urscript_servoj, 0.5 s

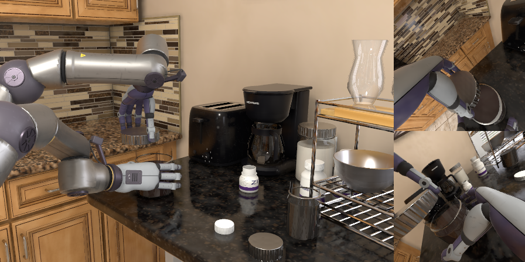R joints -55 60 76 67 -40 14, 551 318 68, 47 81 -34, 87 -50 1, 106, tips 17 -24 129, 30 127 130, 5 128 130, -19 128 126. L joints -13 34 64 -54 101 110, 545 370 168, 1 0 -100, 13 -99 0, 100, tips 16 7 137, 28 -108 138, 5 -110 137, -17 -105 134. Camera 253 -624 413, 41 88 -23, 91 -42 0
servoj([-0.9521, 1.0441, 1.3212, 1.1699, -0.7035, 0.2361]) # right
rq_move(0) # right
set_thumb([0.017, -0.024, 0.129]) # right
set_index([0.030, 0.127, 0.130]) # right
set_middle([0.005, 0.128, 0.130]) # right
set_ring([-0.019, 0.128, 0.126]) # right
servoj([-0.2264, 0.5918, 1.1130, -0.9495, 1.7558, 1.9204]) # left
rq_move(14) # left
set_thumb([0.016, 0.007, 0.137]) # left
set_index([0.028, -0.108, 0.138]) # left
set_middle([0.005, -0.110, 0.137]) # left
set_ring([-0.017, -0.105, 0.134]) # left

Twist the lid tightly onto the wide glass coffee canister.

servoj([-0.9439, 1.1459, 1.1404, 1.2497, -0.6704, 0.1258]) # right
set_thumb([0.017, -0.019, 0.132]) # right
set_index([0.029, 0.120, 0.134]) # right
set_middle([0.005, 0.120, 0.135]) # right
set_ring([-0.018, 0.121, 0.131]) # right
servoj([-0.2266, 0.5959, 1.1121, -0.9481, 1.7534, 1.9231]) # left
rq_move(49) # left
set_thumb([0.016, -0.023, 0.140]) # left
set_index([0.027, -0.089, 0.140]) # left
set_middle([0.005, -0.096, 0.138]) # left
set_ring([-0.017, -0.100, 0.135]) # left
